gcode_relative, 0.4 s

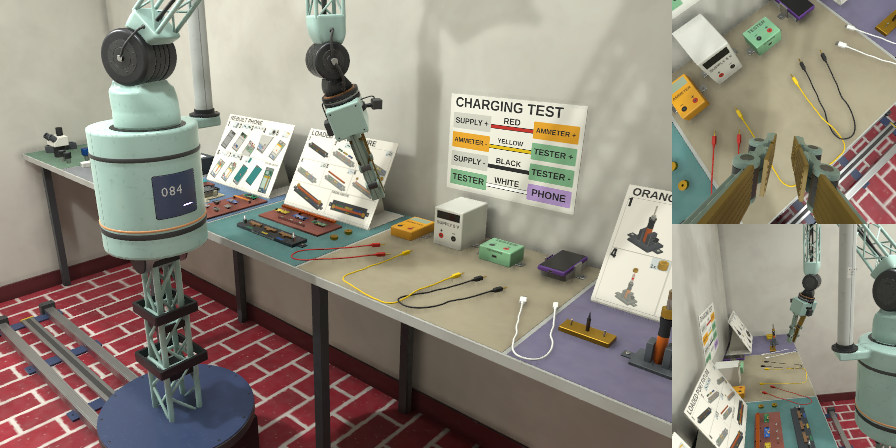R 552 325 254, 17 32 -93, 66 -74 -13, 24. Base. Camera 1479 -757 670, -66 67 -34, 71 70 -1

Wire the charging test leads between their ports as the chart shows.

G91 G1 X-10.6 Y100.3 Z-53.7 A0.5 B-8.3 C27.6 S23.5
